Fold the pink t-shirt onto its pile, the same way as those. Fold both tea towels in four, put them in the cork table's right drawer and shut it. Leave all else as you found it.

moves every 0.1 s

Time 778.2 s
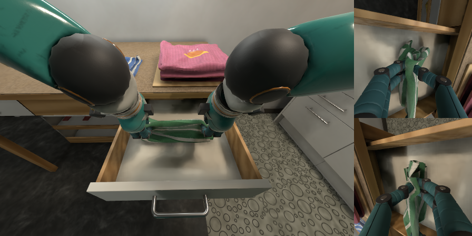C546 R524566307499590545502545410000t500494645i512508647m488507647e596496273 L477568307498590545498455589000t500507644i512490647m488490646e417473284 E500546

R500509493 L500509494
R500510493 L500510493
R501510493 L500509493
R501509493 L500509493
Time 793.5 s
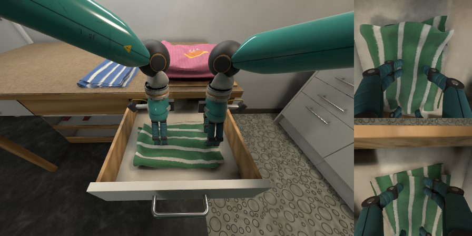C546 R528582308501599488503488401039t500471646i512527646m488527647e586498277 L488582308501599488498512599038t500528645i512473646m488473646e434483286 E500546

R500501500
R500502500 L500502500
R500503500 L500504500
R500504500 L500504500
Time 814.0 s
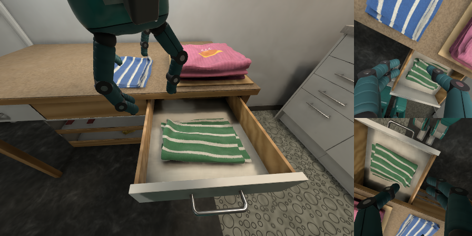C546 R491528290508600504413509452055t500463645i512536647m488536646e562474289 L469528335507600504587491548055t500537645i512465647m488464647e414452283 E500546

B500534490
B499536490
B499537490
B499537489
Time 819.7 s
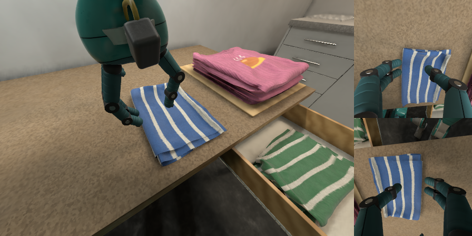C546 R490536289508600504413509452046t500468645i512532647m488531646e560477288 L469536333507600504587491548046t500533645i512469647m488469647e411456283 E500546

R499522496t500506499i500495499 L498523493t500498500i500502500m500502500
R499522496t500502500i500497500 L498523493t500490498i500508498m500508498
R498522497t500508498i500494499m500494499 L499523493t500498500i500502500m500502500
R498522497t500499500i500500501m500499500 L499523493t500490498i500508498m500508498
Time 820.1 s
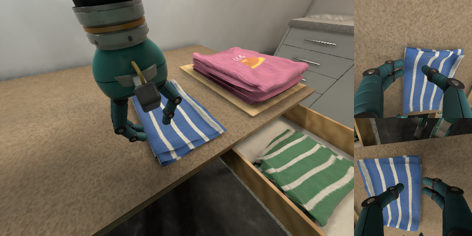C546 R490546287508600504413509452035t500474645i512526646m488526646e560483286 L468546330508600504587491548035t500527644i512474646m488474646e410461283 E500546

R499522497i500501500m500501500 L498522493t500503501i500498501m500498501
R499521496t500496501 L498521493t500503501i500497501
R499513498i500501500 L499513496
hold
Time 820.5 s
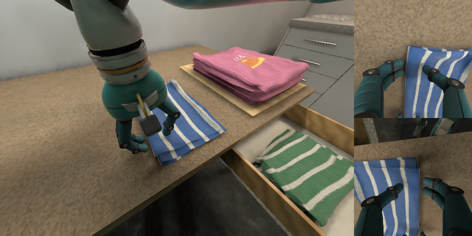C546 R489553286508600504413509452040t500471645i512528647m488528646e559488285 L468553327508600504587491548039t500529645i512473647m488473647e410465282 E500546

hold
hold
R499502499t500503500i500497500m500497500 L499503499t500497500i500503500m500502500
R499505499t500505499i500496499 L498505499t500494499i500505499m500504499
R499506499t500503500i500497500 L498506499t500498500i500503500m500502500
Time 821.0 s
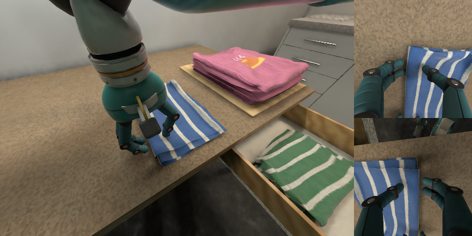C546 R489554286508600504413509452036t500473645i512526647m488526646e559488285 L467554327508600504587491548035t500527645i512474647m488474646e410465282 E500546

R499505500t500506499i500495499m500495499 L498506500t500493499i500506499m500506499
R499503500t500514496i500489497m500489497 L499504500t500501500i500499500m500500501
Rt500499500i500501500m500500501 Li500499500
Lt500503501
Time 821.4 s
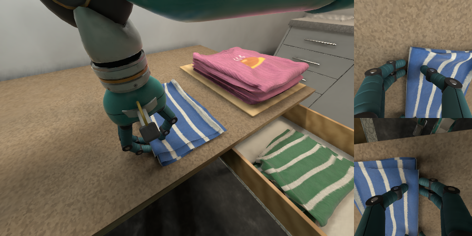C546 R489555286508600504413509452020t500482643i512519645m488519645e558489285 L467556327508600504587491548031t500525645i512476646m488476647e410466282 E500546

Ri500506502m500506502 Lm500499500
Rt500496501
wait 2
L501500500
hold
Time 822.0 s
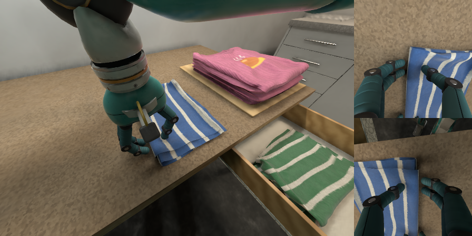C546 R489555286508600504413509452034t500474645i512525647m488525647e558489285 L467556327508600504587491548033t500526646i512476646m488475647e410466282 E500546

hold
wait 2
R500501500 L500501500
R500502500 L500502500
R500503500 L500503500
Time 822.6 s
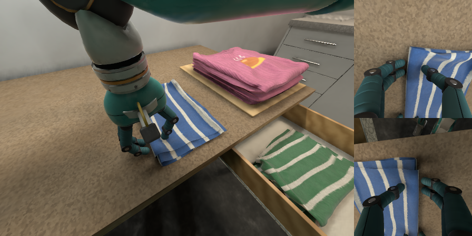C546 R489556286508600504413509452034t500474645i512525647m488525647e558489284 L467556327508600504587491548033t500526646i512476646m488475647e410467282 E500546

L500503500
R500502500 L500503500
R500502500 L501502500
R501502500 L501502500
R501503500
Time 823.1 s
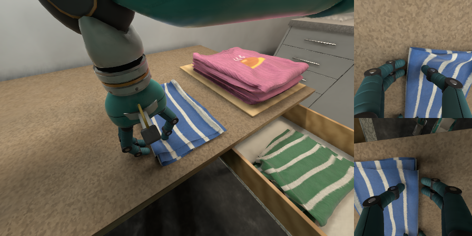C546 R489557286507600504413508452033t500474645i512524646m488524646e558490284 L467557327507600504587492548033t500526646i512476646m488475646e410467282 E500546

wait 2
L501502500
R502503501499500502500 L501503500499500502500
R502504501498500504500i500502500 L502504500497500505500
R502503501498500503500i500502501m500502501 L501503500m500499501
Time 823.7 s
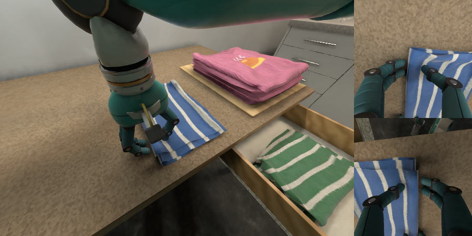C546 R489557286504600502413504452033t500474645i512524646m488524646e561491284 L467558327504600502588496548033t500526646i512476646m488475646e413468284 E500546

L501502500i500499501
R501501500i500502501
Lt500501500
Rt500499501
hold
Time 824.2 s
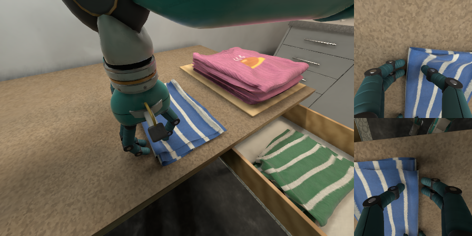C546 R489557286503600501412503452033t500474646i512525647m488525647e561491284 L467558327503600501588497548033t500526645i512475647m488475647e414467284 E500546

Ri500502501m500502500 Li500499500
Lt500501500
Rt500504500i500497500m500497500 Lt500497500i500504500m500504500
R501502501t500505500i500495500m500495500 L501502500t500495500i500505500m500505500
R503502501t500505500 L502502501
R504502502t500506500i500495500m500495500 L503502501t500495500i500505500m500505500
R504502502t500506500i500495500m500495500 L504502502t500495500i500505500m500506500
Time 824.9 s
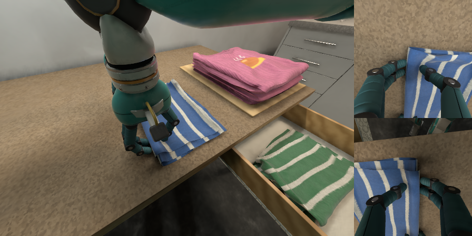C546 R489557286502600501413503452026t500479646i512523647m488521647e562491284 L468558327503600501588497548026t500521645i512480647m488476647e414468284 E500546

R504502502t500506500i500494500m500495500 Lt500495500i500505500m500506500
R503501502t500506500i500494500m500495500 L503502501t500495500i500505500m500506500
R503502502t500506500i500494500m500495500 L503502502t500495500i500505500m500507499
R503502502t500506500i500494500m500495500 L504502502t500495500i500506500m500507499
